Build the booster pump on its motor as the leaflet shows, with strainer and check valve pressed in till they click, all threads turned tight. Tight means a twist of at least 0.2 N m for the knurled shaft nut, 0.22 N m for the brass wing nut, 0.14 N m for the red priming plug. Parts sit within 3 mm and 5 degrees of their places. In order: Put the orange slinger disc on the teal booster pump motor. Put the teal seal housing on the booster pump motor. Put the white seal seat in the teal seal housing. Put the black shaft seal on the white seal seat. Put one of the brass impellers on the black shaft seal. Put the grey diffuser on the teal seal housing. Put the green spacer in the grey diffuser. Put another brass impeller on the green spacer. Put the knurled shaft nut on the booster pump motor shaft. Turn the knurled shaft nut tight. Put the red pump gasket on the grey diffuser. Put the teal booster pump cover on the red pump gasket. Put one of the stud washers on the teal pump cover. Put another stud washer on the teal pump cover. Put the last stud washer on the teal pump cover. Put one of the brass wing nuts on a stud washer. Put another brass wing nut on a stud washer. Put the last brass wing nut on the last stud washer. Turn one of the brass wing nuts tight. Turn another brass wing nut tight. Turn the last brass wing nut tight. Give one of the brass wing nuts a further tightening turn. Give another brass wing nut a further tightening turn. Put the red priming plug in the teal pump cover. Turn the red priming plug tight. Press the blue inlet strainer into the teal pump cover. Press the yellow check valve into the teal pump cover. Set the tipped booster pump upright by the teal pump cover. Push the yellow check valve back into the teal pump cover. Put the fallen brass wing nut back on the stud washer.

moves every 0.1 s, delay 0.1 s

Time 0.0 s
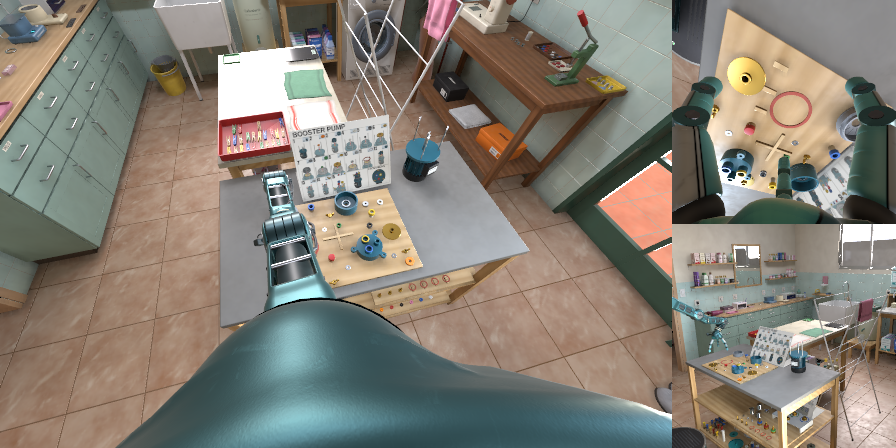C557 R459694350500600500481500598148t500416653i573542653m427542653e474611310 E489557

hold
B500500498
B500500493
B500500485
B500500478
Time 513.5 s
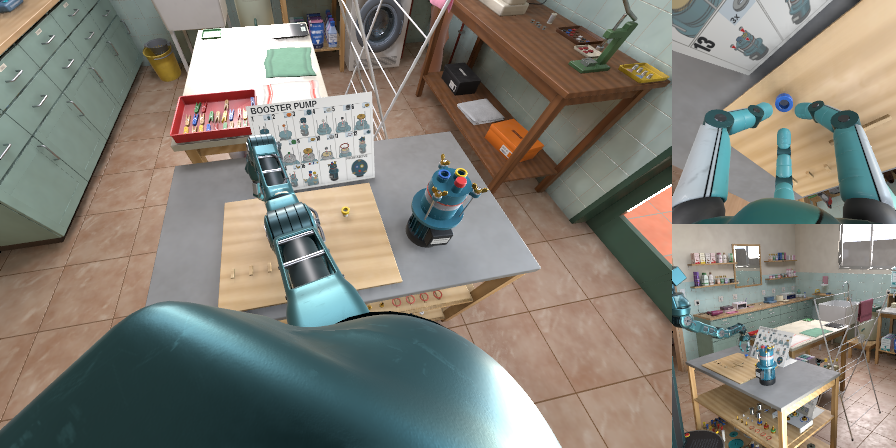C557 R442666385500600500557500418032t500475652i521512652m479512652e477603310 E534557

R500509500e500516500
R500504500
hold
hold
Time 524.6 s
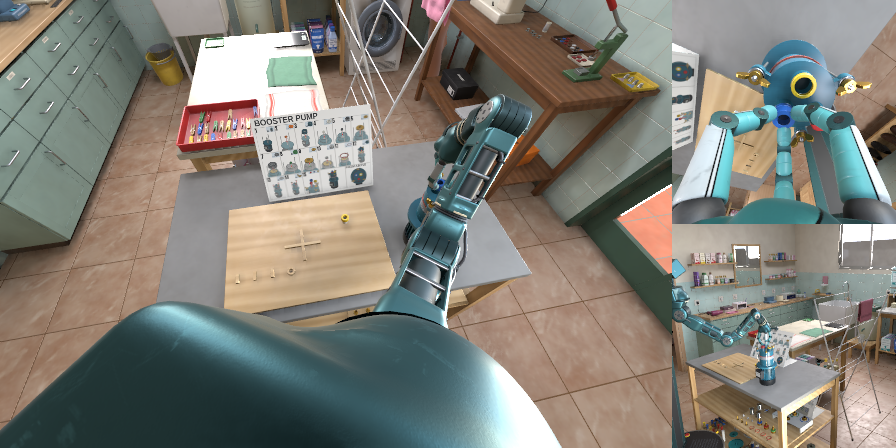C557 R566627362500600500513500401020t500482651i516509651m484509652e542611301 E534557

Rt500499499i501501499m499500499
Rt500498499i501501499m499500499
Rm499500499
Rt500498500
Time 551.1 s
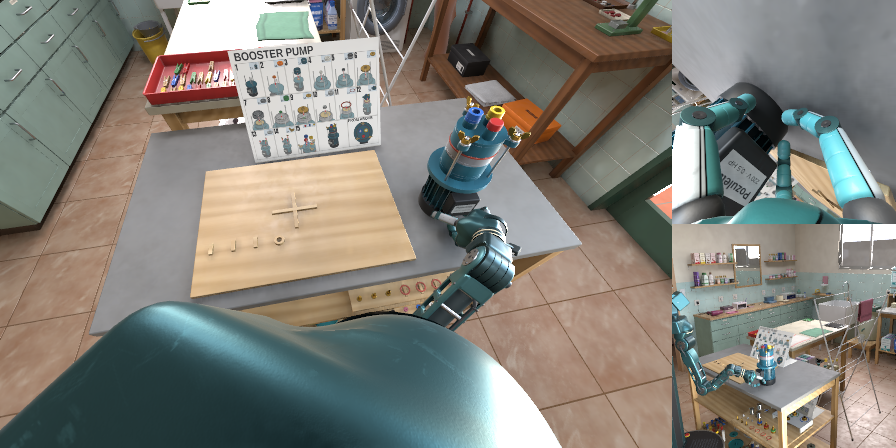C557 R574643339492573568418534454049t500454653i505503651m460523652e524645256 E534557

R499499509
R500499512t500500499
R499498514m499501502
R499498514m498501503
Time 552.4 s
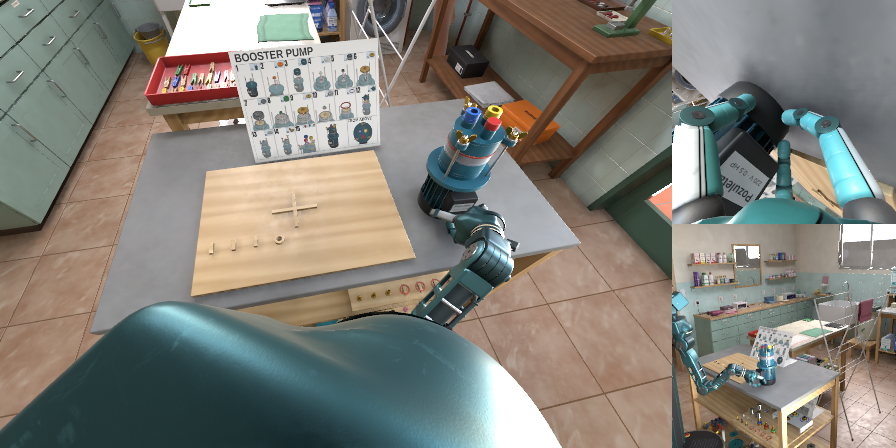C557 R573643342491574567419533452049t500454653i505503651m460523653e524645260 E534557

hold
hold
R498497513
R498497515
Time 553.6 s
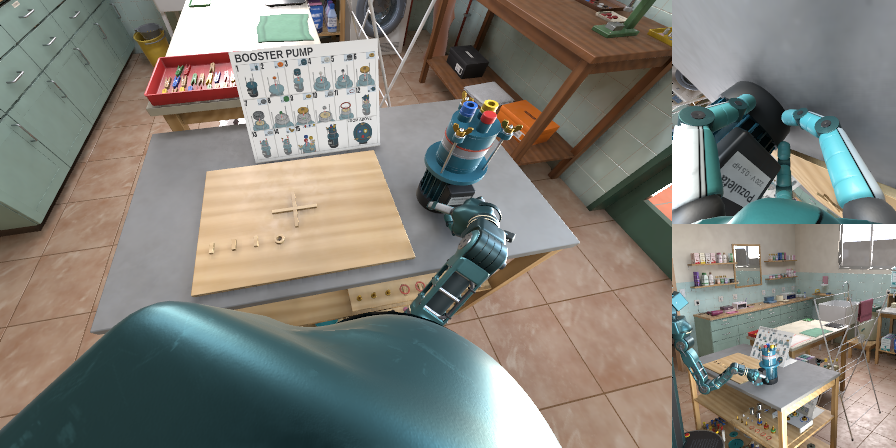C557 R573643349491574567419534452051t500454652i505503651m457525653e526644263 E534557

Rt500498501
Rt500500501m501499501
R500499499
R501499497500501500500t500502500
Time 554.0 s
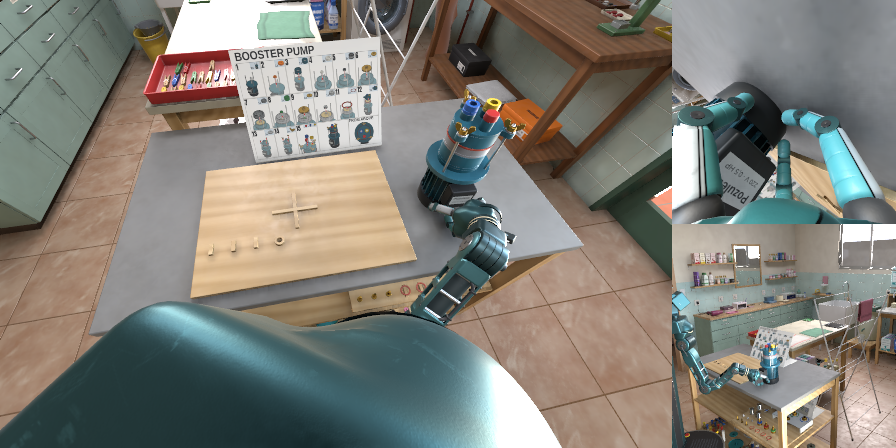C557 R574644346491574566419533452051t500452653i505503651m459523655e526644260 E534557

R502500499
R501500501501502500500
R501498502502502500500
R500498503
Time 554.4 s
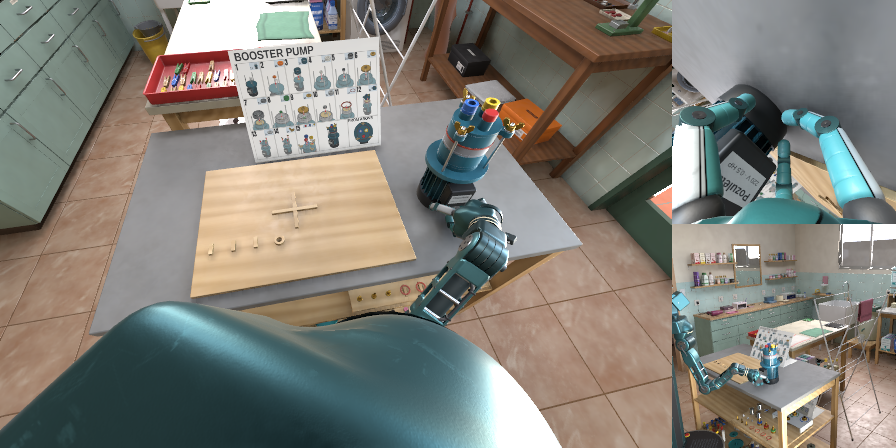C557 R574644346493574567418534454050t500454653i505503651m459524655e525644260 E534557

R500498505
R499498506
R500497507m500500501
R500497509501500500500
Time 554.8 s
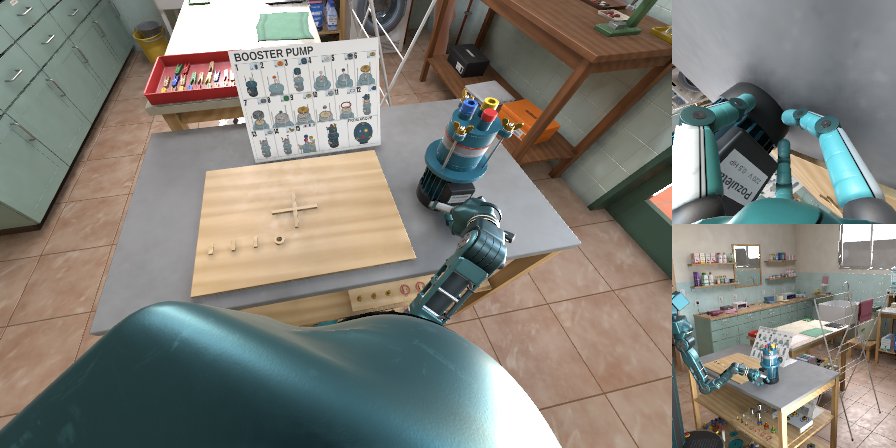C557 R574643348492574567418534454049t500454653i505503651m461523654e526644262 E534557

R501497510m499501502
R501497511
R501497512501502500500m498501501
R501498514t500500499
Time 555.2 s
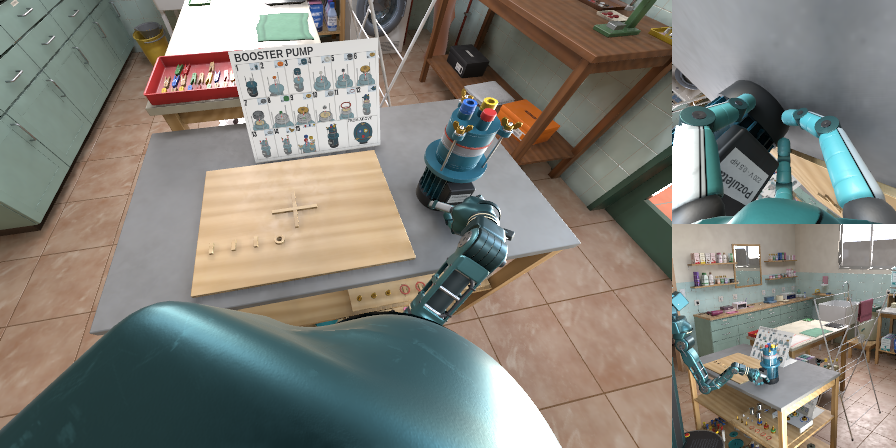C557 R573643349491574567419533452047t500454653i505503651m462522655e526644263 E534557

R501498516
R501497519t500499499
R500497520t500499500
R500497520502502500500
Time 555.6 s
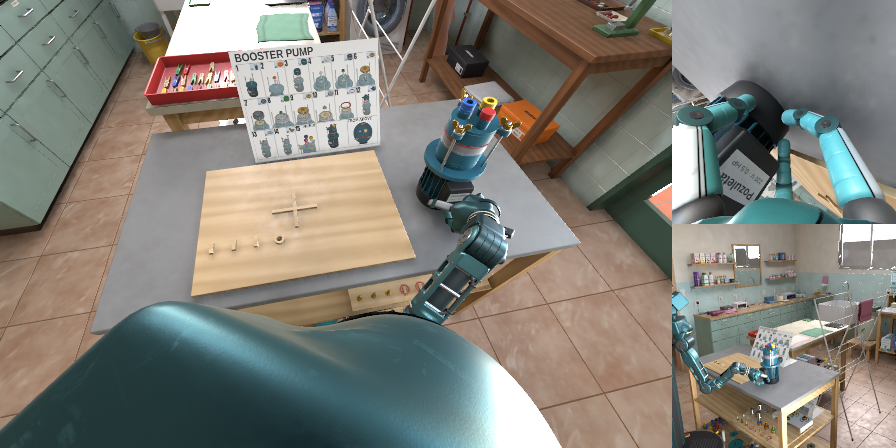C557 R573643350491574566419533451049t500454651i505503651m460523655e527643264 E534557

R499498520
R499498520
R498498520501501500500t500499501
R498498520t500498502
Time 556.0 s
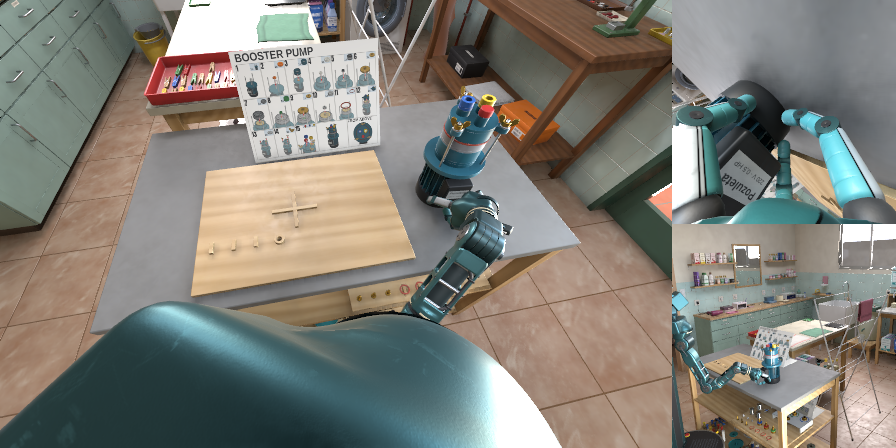C557 R574643353491574567419534452050t500455651i505503651m458524655e527643266 E534557

R498498521t500497503
R498498521t500496504
R497499521t500494503
R497499522t500493502
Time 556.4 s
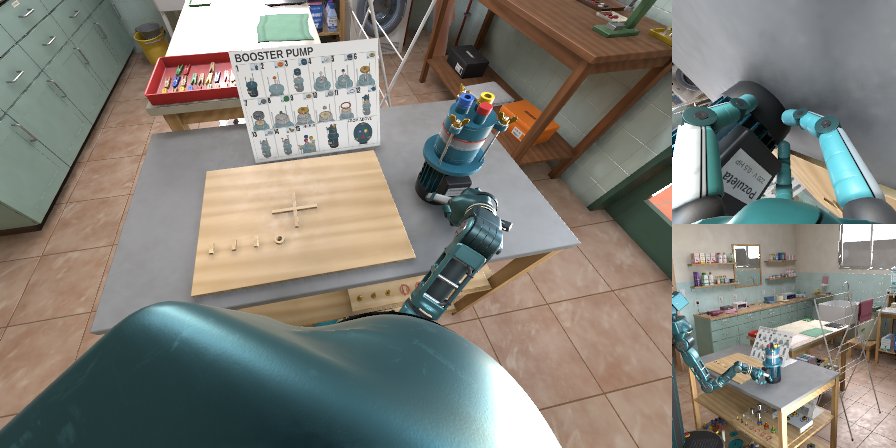C557 R574643355492574567419534453051t500455654i505503651m456525655e527642267 E534557

R497499522501499501500
R497499522
R496499522
R496499522
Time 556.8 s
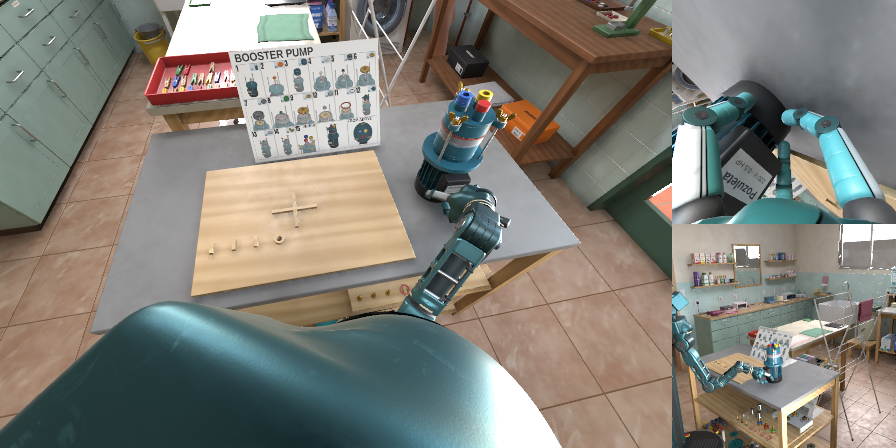C557 R574643357491574567419534452053t500452654i505503651m457525655e528641269 E534557

R497499522501499500500
R497499522
R496499522
R496499522
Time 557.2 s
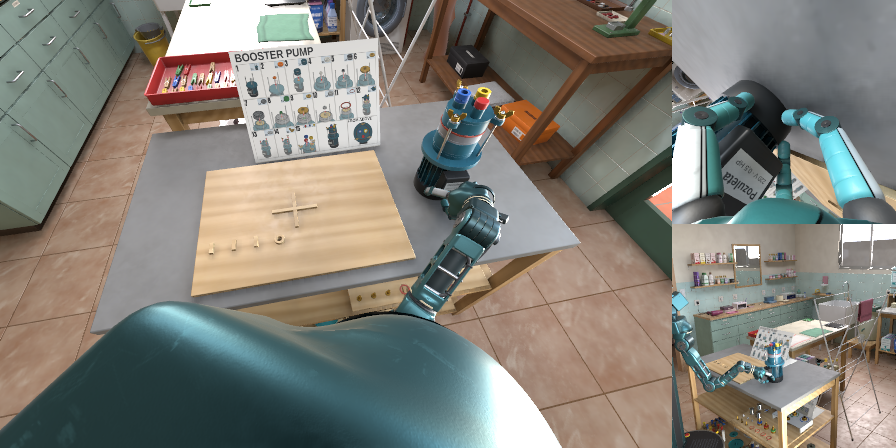C557 R573643360491574567419534452053t500452654i505503651m457525655e528641270 E534557

R496499522
R496499522501499500500
R496499521
R496499520
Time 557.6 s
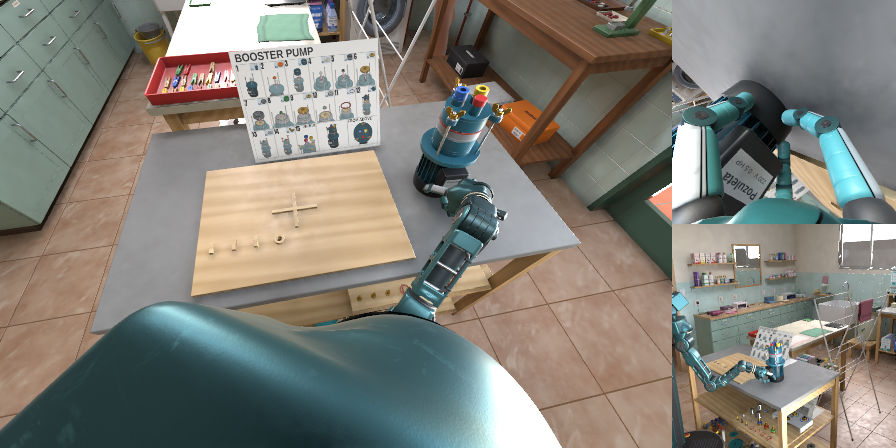C557 R573643362491574567419534451053t500452654i505503651m457525655e529640272 E534557

R496499519
hold
hold
hold
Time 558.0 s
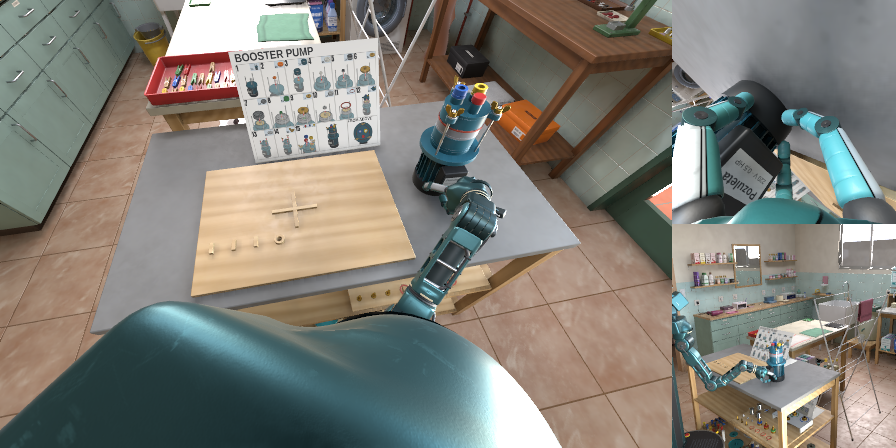C557 R573643364491574567419534451053t500451654i505503651m457525655e529640273 E534557

hold
R497499509
R499499505
R500500500t500504497
R501501496500501500500t500504496m502499501
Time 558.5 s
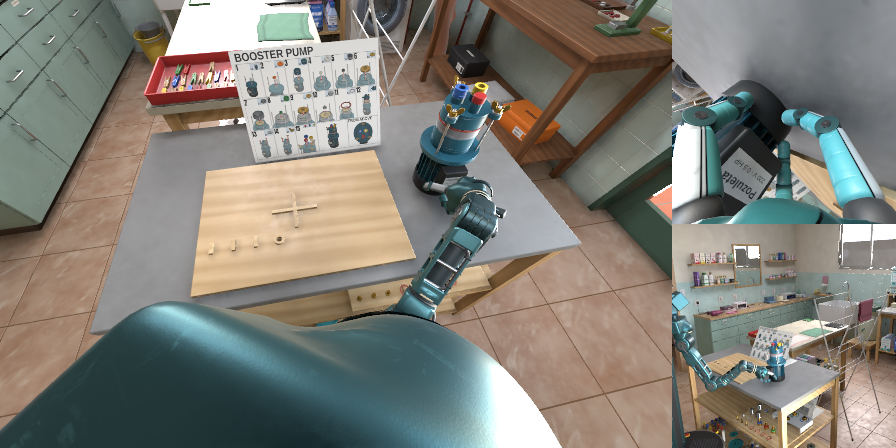C557 R573642363490574567419534451054t500451655i505503651m457525655e529640271 E534557

R501503496t500503496m501500501
R501504497500501500500t500505495
R501503500t500501500m499500500
R501501502t500499502
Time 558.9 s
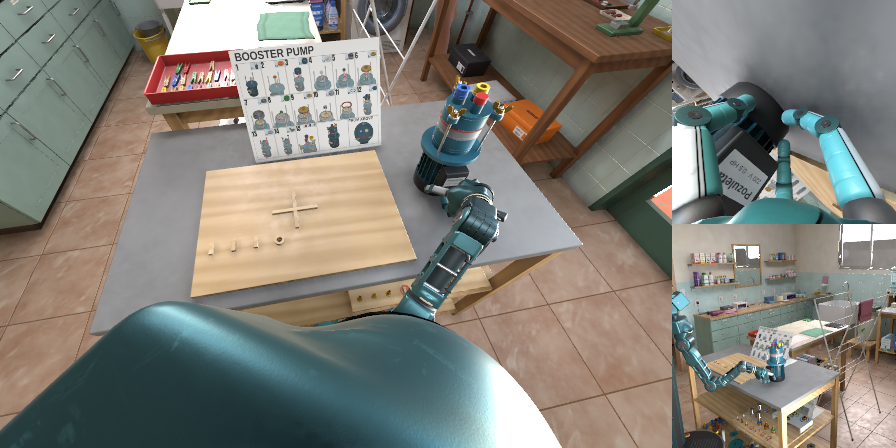C557 R574643361491573568419534452050t500455650i505503651m458524656e529640269 E534557

R500499505
R499498507m500500501
R500498508
R500498510m498501501
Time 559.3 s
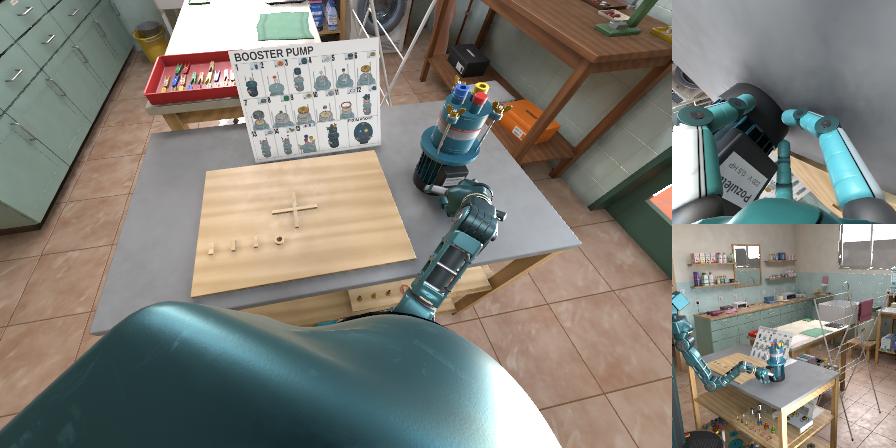C557 R574644362491574567419534452051t500454652i505503651m458524656e529640271 E534557

R500498511
R500497513m498501500
R500497515t500500501m498501501
R500497518
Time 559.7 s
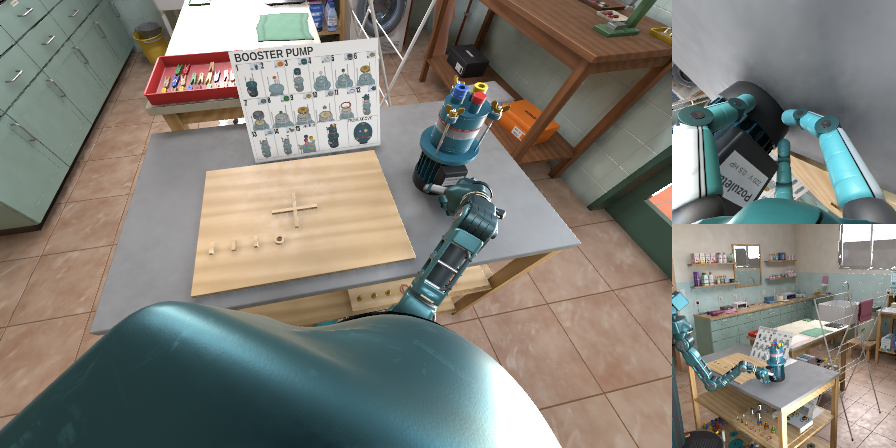C557 R573643363490574566420534450050t500454652i505503651m459524656e529640272 E534557

R499497520t500499502
R499497520
R498498520t500496502
R498498520t500494501
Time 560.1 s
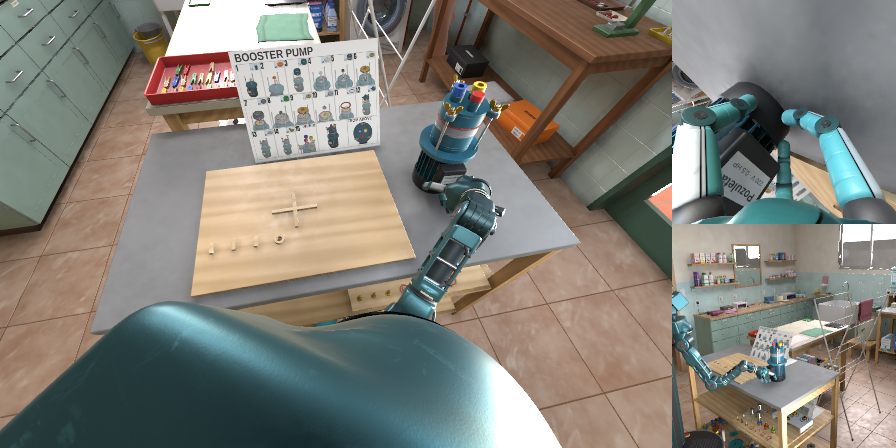C557 R574643365491574566420534451051t500456653i505503651m456525656e530639274 E534557

R497498521
R497498521
R497498521
R497498521
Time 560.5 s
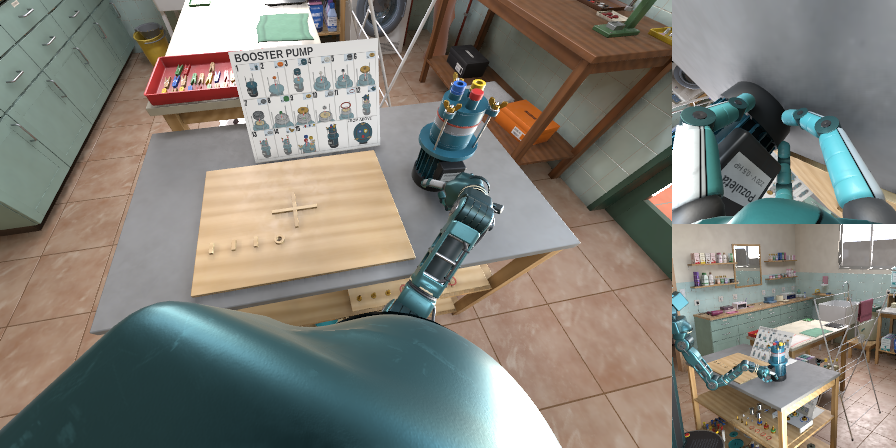C557 R573643368491574567419534451054t500453653i505503651m455526656e530638275 E534557

R497497521
R497497521
R497497521
R497497522
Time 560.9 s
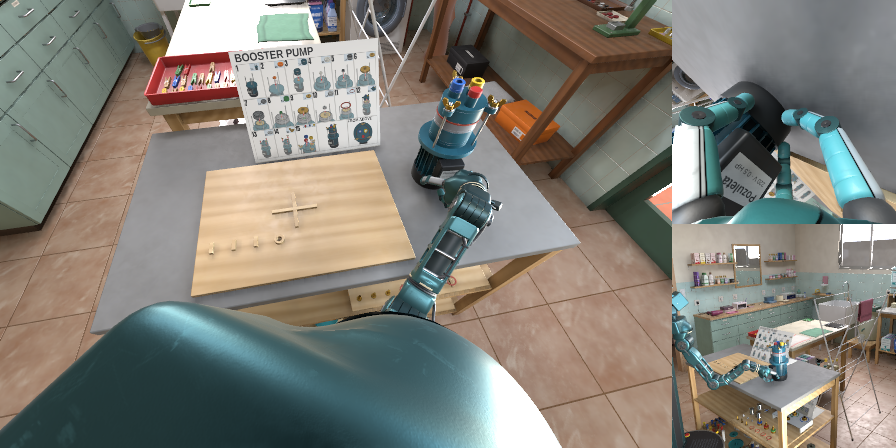C557 R573643370491574567419533452055t500452653i505503651m454527656e530637277 E534557

R496497522
R496497522
R496497522
R496497522
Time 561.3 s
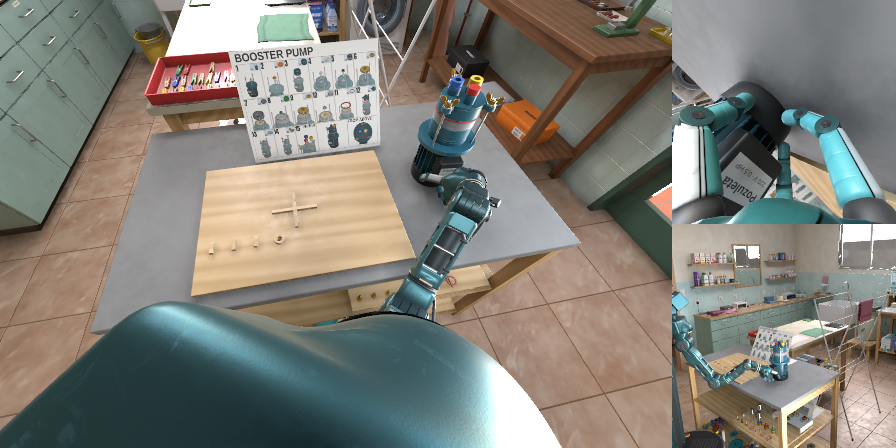C557 R573643372491574566419533452056t500452653i505503651m453527656e530637278 E534557

R496497523
R496497522
R496497520
hold
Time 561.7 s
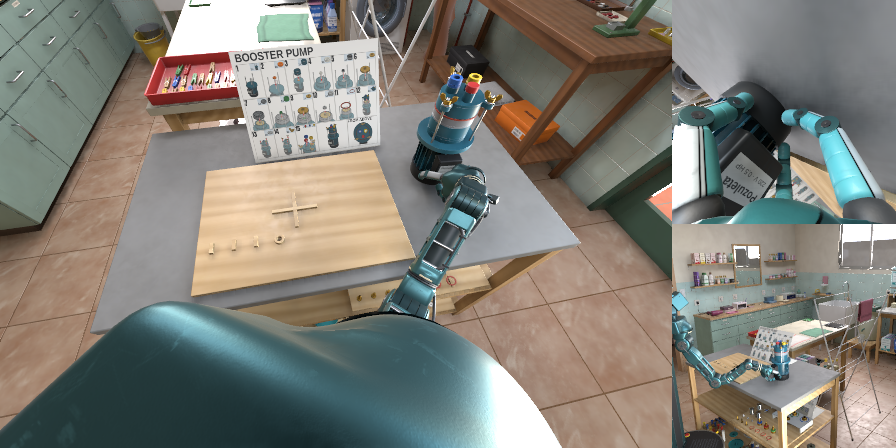C557 R573643375491574567419533452057t500451653i505503651m452528656e531636280 E534557

hold
hold
R497497509
R499498503
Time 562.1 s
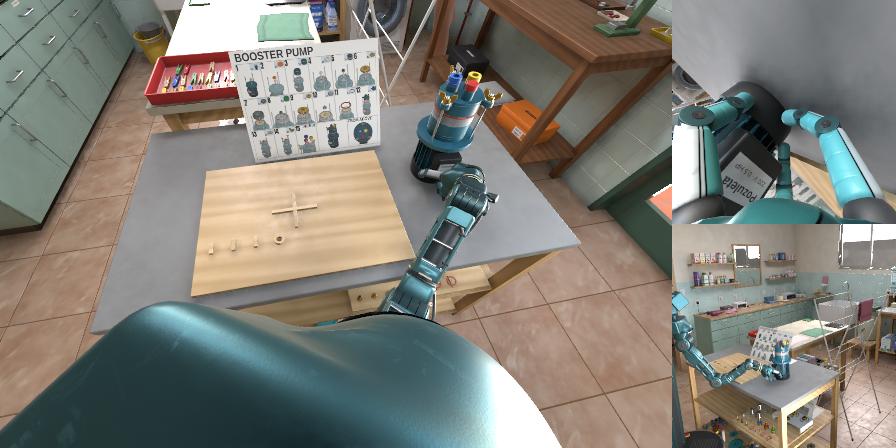C557 R573643376491574567419533452057t500451653i505503651m452528656e531635280 E534557

R501499497t500504498m504498500
R502499492t500507497m502499500
R503498483t500509496
R503496476t500502499m499501500
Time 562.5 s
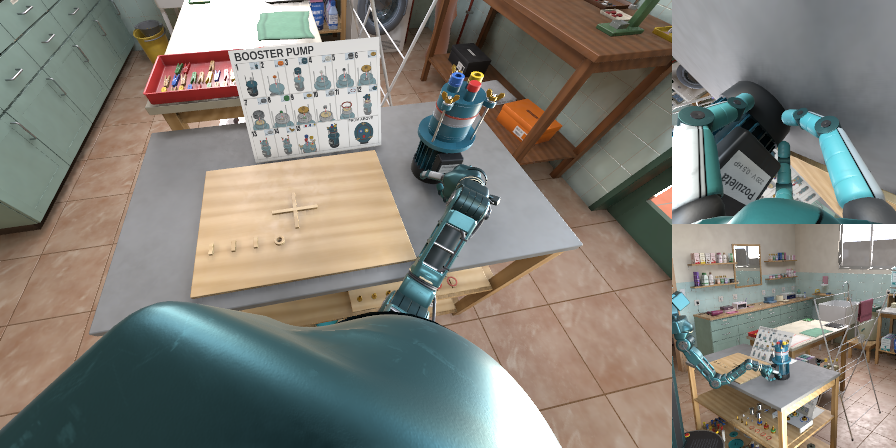C557 R574643373491573568419534453053t500454652i505503651m455526657e531636277 E534557

R503492473t500498501
R503488473t500496502
R503485473
R502483474t500498501
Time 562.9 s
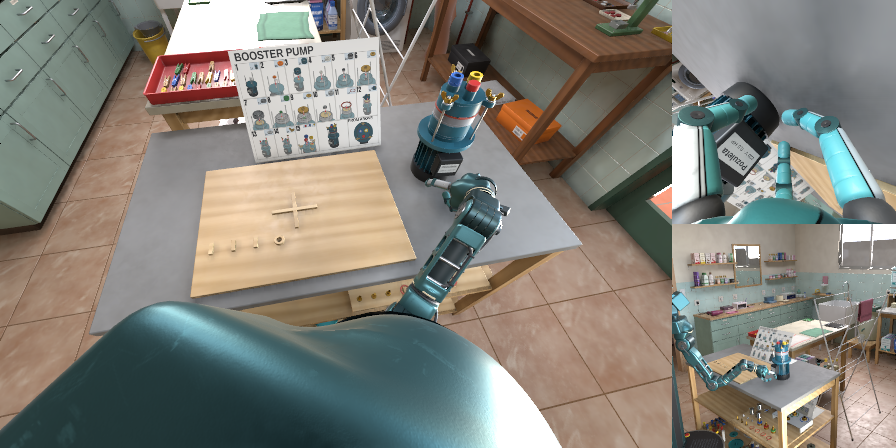C557 R575640362491573568419534453052t500455652i505503651m454526657e530639271 E534557

R501485478
R501489484
R501494491
hold
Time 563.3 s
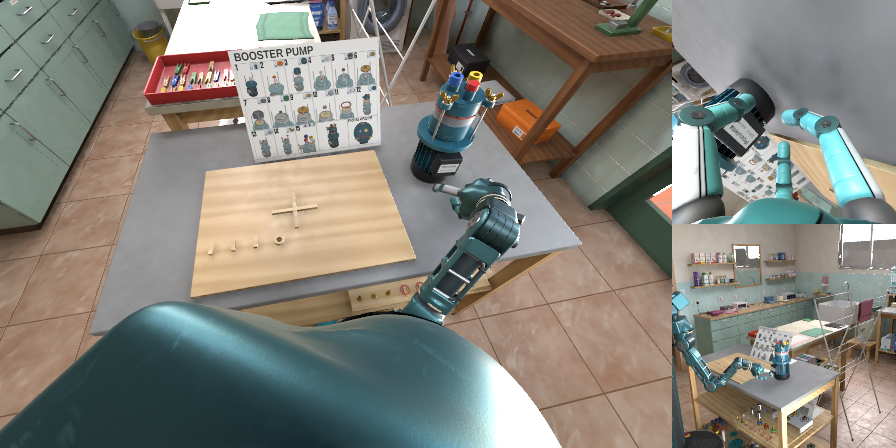C557 R576633353491573568419534453054t500453652i505503651m454526657e532640269 E534557

hold
R499500501
R499499501t500503500i500500502m488507496
R501497501502502501500t500505500i498499502m490506496
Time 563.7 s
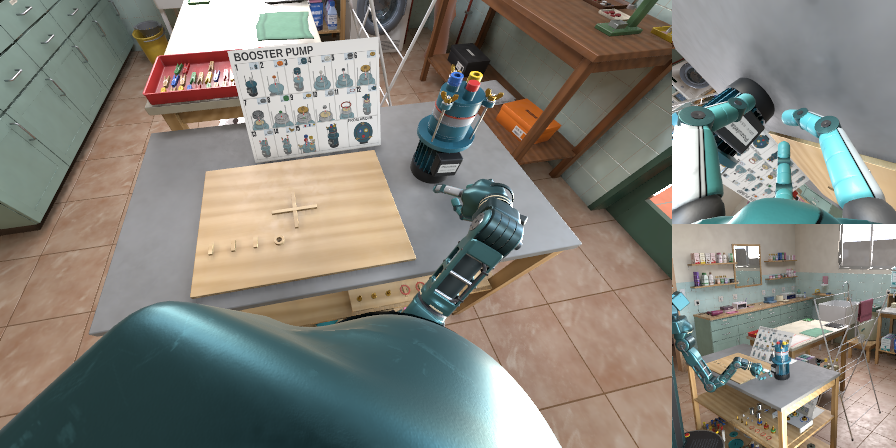C557 R576633352491573568419534453054t500453652i505503651m454527657e532640268 E534557

R502495502503504501500t500505500i498499501
R502494502504506502500t500505500m499501498
R502493502505506503500t500505500m502499499
R502493502505506503500t500505500m503498500
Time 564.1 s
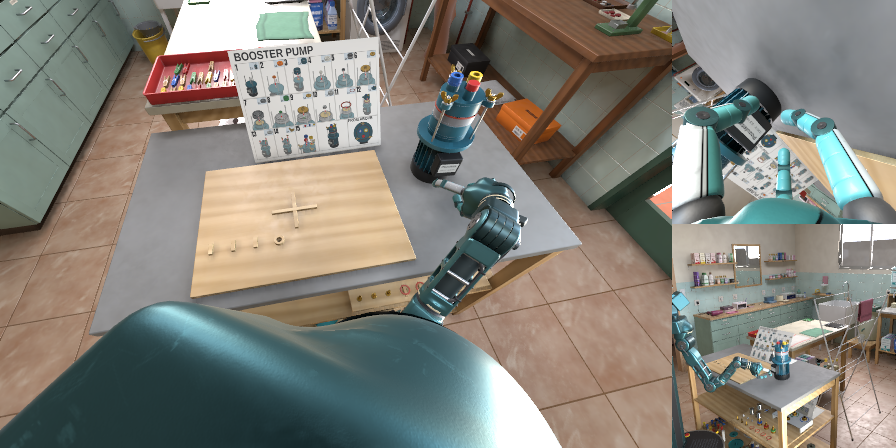C557 R576631353494570571415534460056t500459653i504502653m445532653e531640268 E534557

R503493502505507503500t500505500m504498500
R503493503505506504500t500505500m504497500
R503493503506506504500t500505500m504498500
R503493502506506503500t500505500m504498500
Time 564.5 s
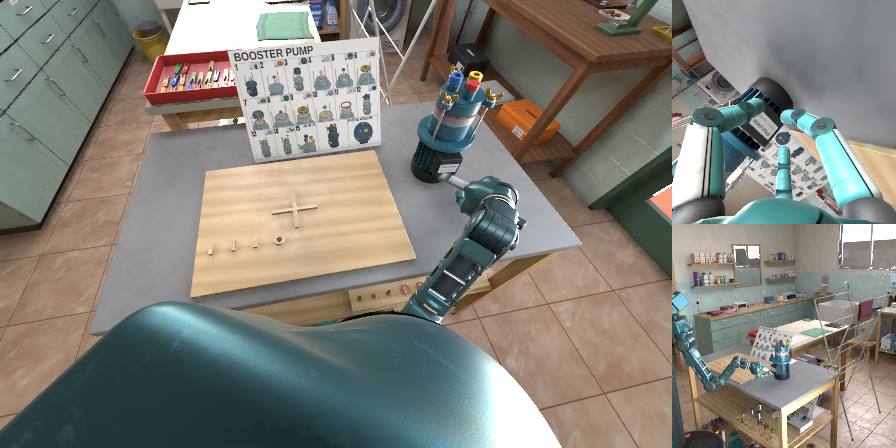C557 R578627354497564577410532470048t500466653i504502653m450529653e530640268 E534557

R502493502505506503500t500505500m504498500
R502493503505506504500t500505500m504498500
R502493503506505504500t500505500m504498500
R502493503506505504500t500505500m504498500
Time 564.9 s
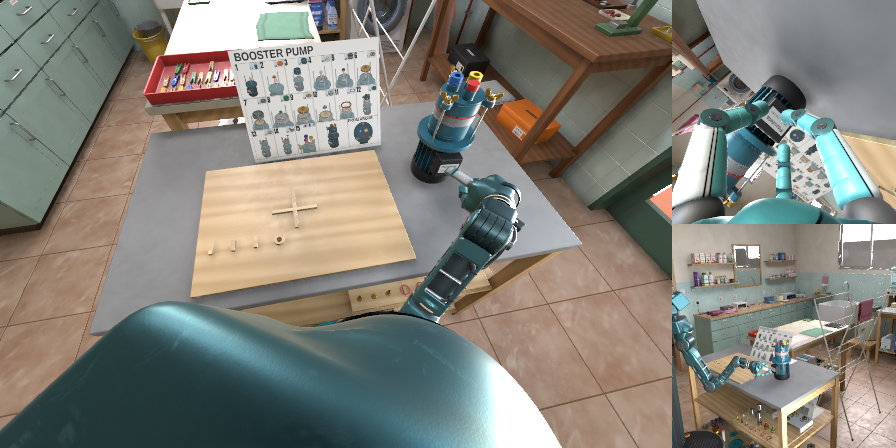C557 R579624355501557582406529481041t500472653i504502653m454527653e530641268 E534557

R503493502505505504500t500505500m504498500
R502493502506505504500t500505500m504498500
R502493502506505504500t500505500m504498500
R502494503506505505500t500505500m504497500
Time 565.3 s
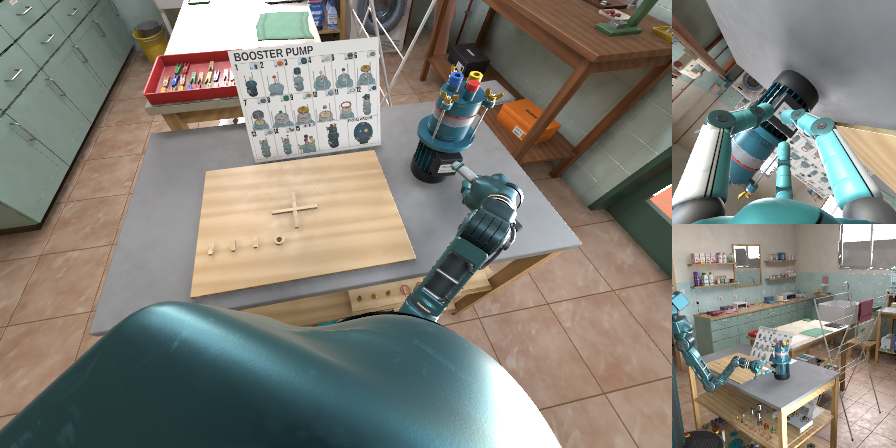C557 R580621356504550587404524490034t500478653i504502653m458524653e529641268 E534557

R503493503506505505500t500505500m504497500
R503493503506504504500t500505500m504497500
R503493503506504504500t500505500m504497500
R502493502506504505500t500505500m504497500
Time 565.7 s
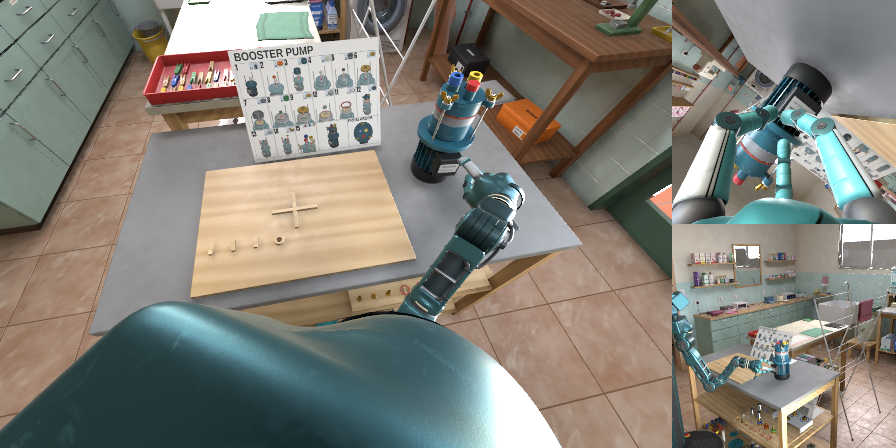C557 R581618358506543590402518498026t500484653i504502653m462522653e528641268 E534557

R502493502506504505500t500505500m505497500
R502493503506504505500t500505500m505497500
R503493503506504505500t500505500m505497500
R503493503506504505500t500506500m505497500
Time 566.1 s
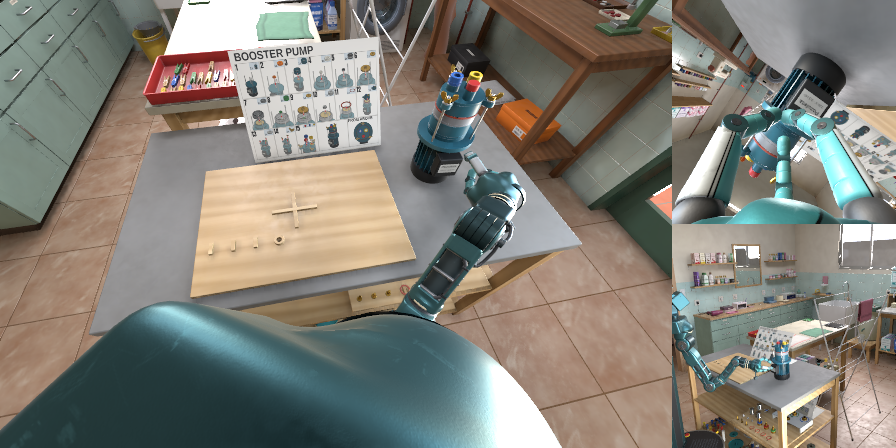C557 R582615359509535593401511505019t500489653i504502653m468519653e528641268 E534557

R502493503506504505500t500507499m505497500
R501494505506503504500t500506499m505497500
R500494508506503504500m505497500
R497496513504502503500m505497500
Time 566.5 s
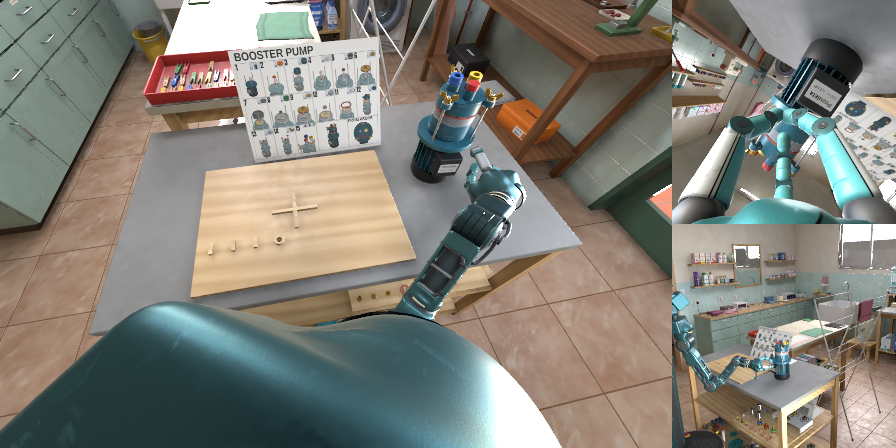C557 R583612361511527596401503511014t500491654i505503653m474515653e528641269 E534557

R494498517502501502500m505497500
R494499517m505497500
R495499514t500504498i499499499m505497500
R497500508t500503498m505497500
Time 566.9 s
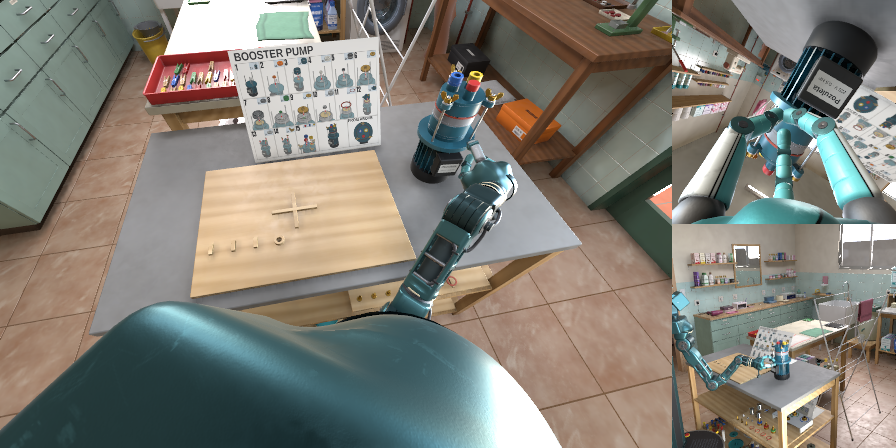C557 R581611367512525596401500513009t500492655i506503654m479512653e528639272 E534557

Rm505497500
Rm505497500
Rm505497500
Rm505497499
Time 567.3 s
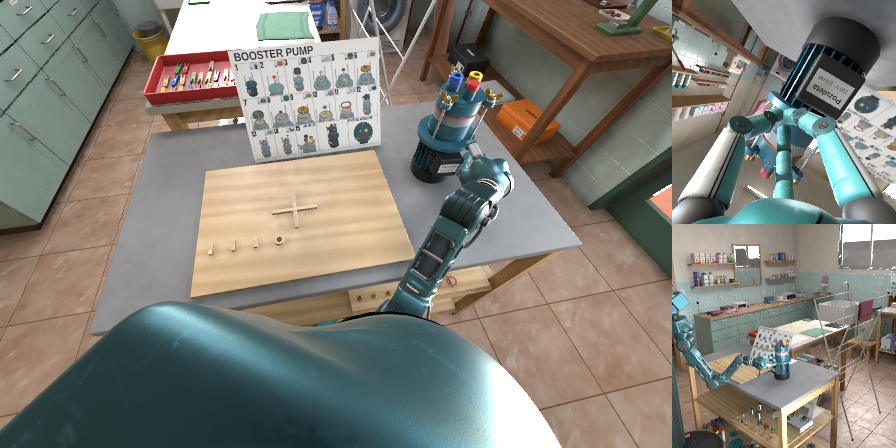C557 R580611369512525596401500513006t500491654i506503653m484509653e528639274 E534557

Rm505497499
R499500502m505497500
R497500506
R496499509m504498500
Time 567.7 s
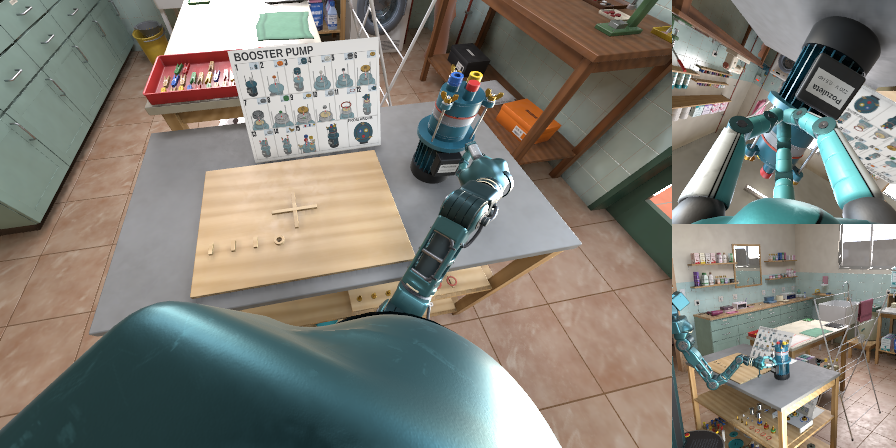C557 R580611369512525596401500513001t500491654i506503653m490506653e527639274 E534557

R497499510m505497499
R497499510t500503498m502499499
R497499509t500506497i495497497m505497497
R496498511
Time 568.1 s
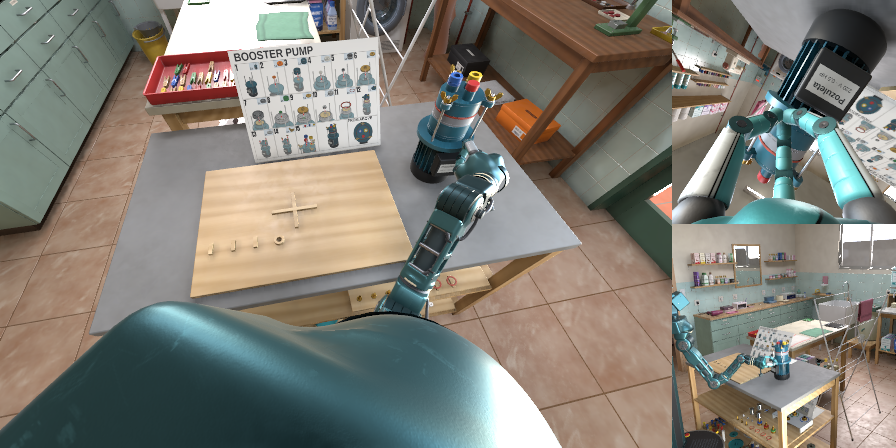C557 R579611373513525596401500513000t500491654i505503653m492505653e527638276 E534557

R495498513t500505497
R494498513
hold
Ri497498498
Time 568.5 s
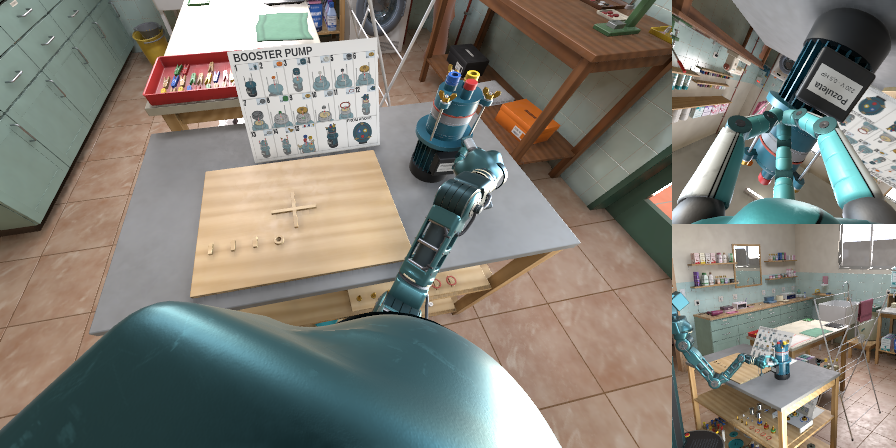C557 R579610375513526596401501514000t500491653i504503651m492505653e527637278 E534557

Ri497498499m504498498
Rt500504498i498499499
hold
hold
R497498510502497500500
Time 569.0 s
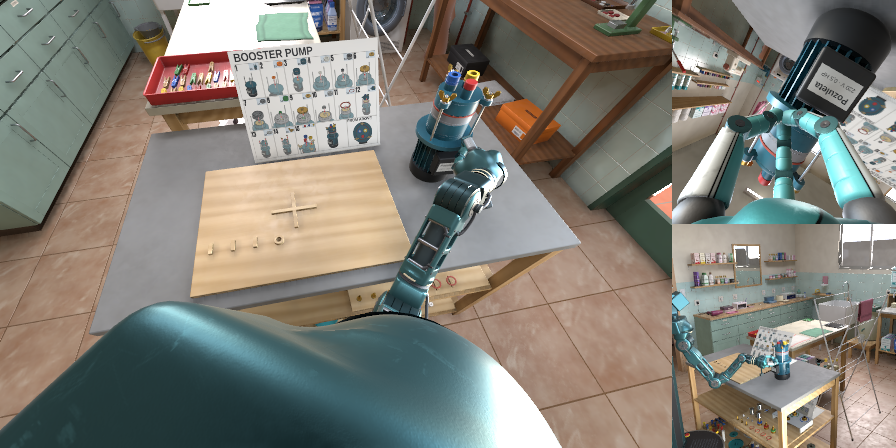C557 R579610375513526596401501514000t500491653i505503651m492505653e527637278 E534557

R500498512502494500500
R504498514501492500500t500503498
R508499515500490501500i499499500
R510502515500489501500m503498497
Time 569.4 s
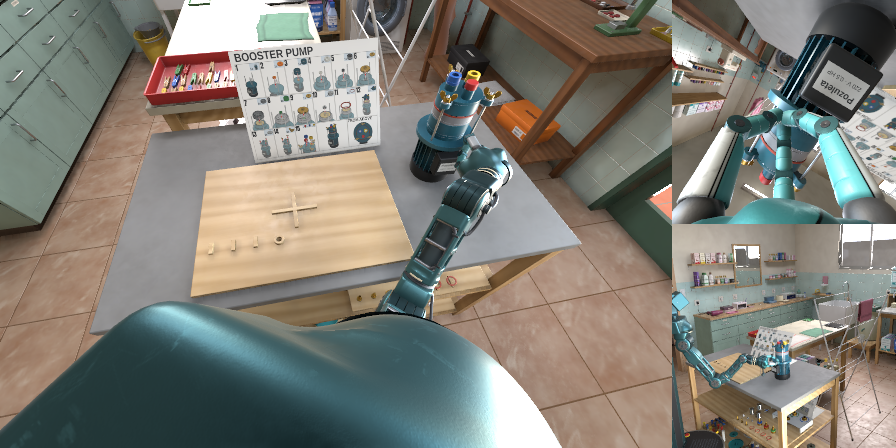C557 R581609376508524597400501508000t500491653i504502650m492505653e530636279 E534557

R513504513500489500500
R514505513499489500500t500503498
R514504514499489500500
R513503515500489500500
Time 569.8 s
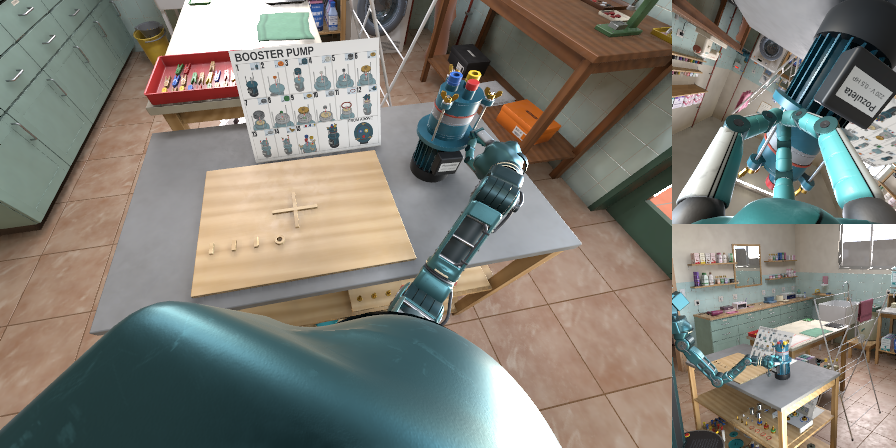C557 R586609381492524597400501492000t500490653i504502650m491505652e538631281 E534557

R513502514500489500500t500503498i500500499
R512502514500489500500i500500499m503498499
R511502513499490500500
R511499513500490500500
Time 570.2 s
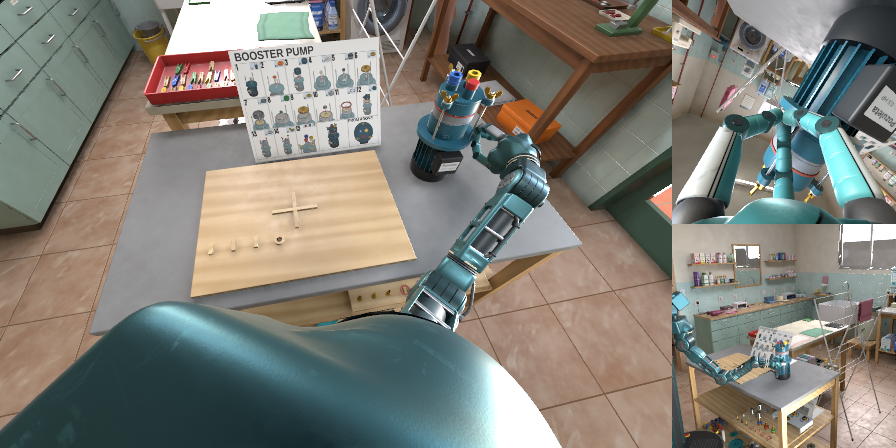C557 R591610386476524594403500475000t500491652i506503651m492505652e547624284 E534557

R510498514500490500500t500498500i503502502m501500501
R509499514500490500500m501499501
R507500513500491500500
R505500510500493500500i500500501m503498500
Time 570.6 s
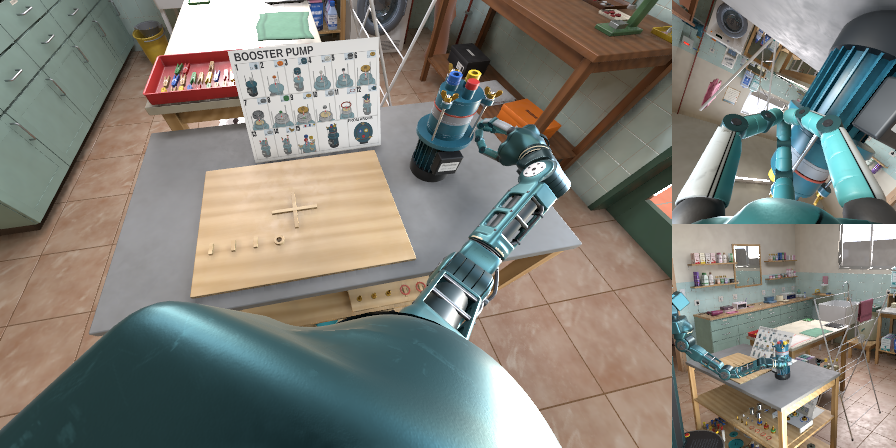C557 R594609392462524589408500461003t500490652i508505652m492505653e555613289 E534557

R504499507500495500500t500501500i499499500
R504500502i497499500
R504501499t500503498i494496495m508495495
R505503497t500515490i478488483m523487482
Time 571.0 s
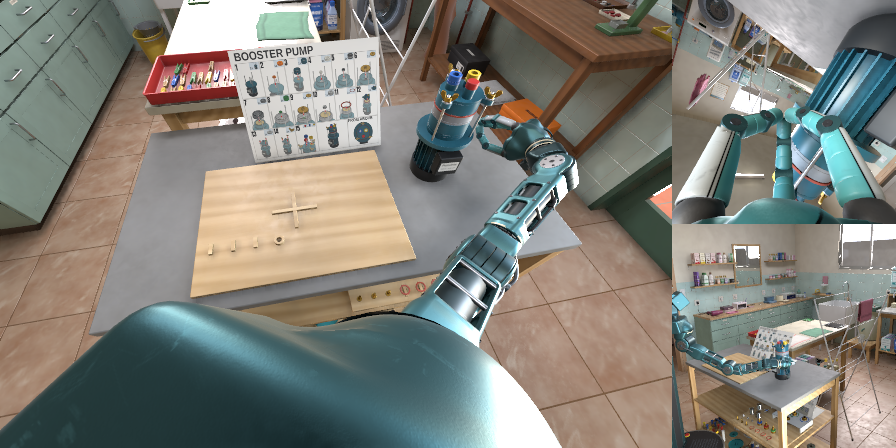C557 R596609395455524586411500454002t500489652i508505653m494504653e559605292 E534557

R507502496t500526481i467481468m535480466
R508502496t500520487i473485476m529483474
R509502495t500512493i481489485m522487483
R512502495t500506497i489493492m514492490
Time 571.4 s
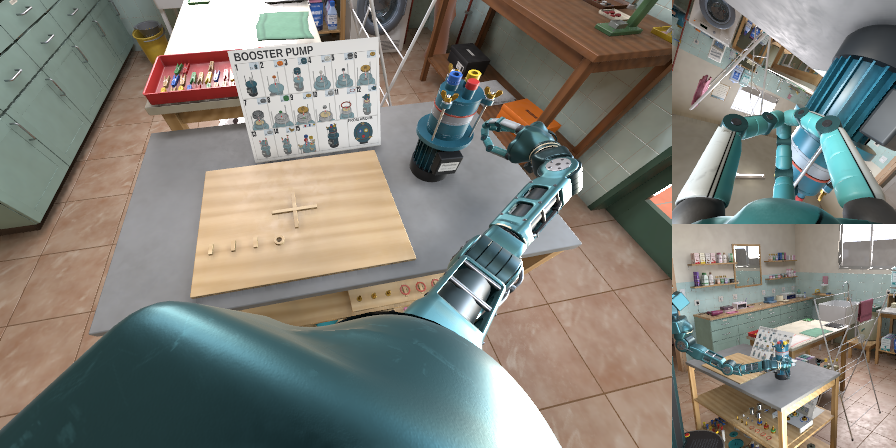C557 R599610394455524586411500454000t500493649i506503650m495503652e561603291 E534557

R513501495t500499500i497498498m506497496
R508500497t500496501i501500499m502499498
Rm502499498
R500499500i500500499
